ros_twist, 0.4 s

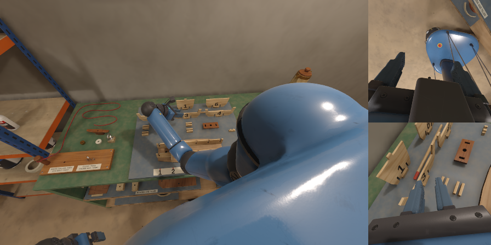R 543 -367 1012, -5 -77 -64, -100 4 3, 25. L 270 281 930, 0 0 -100, 0 -100 0, 94. Base. Head -38 53. Camera 89 -46 1658, 47 -37 -80, -62 -79 0

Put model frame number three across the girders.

right_twist: {linear: {x: 0.009, y: -0.143, z: -0.004}, angular: {x: -0.10, y: -0.01, z: -0.67}}
right_gripper: {position: 0.025}
left_twist: {linear: {x: 0.000, y: 0.000, z: 0.000}, angular: {x: 0.00, y: 0.00, z: 0.00}}
left_gripper: {position: 0.094}
cmd_vel: {linear: {x: 0.000, y: 0.000}, angular: {z: 0.000}}
head: {pan: 0.00, tilt: 0.00}
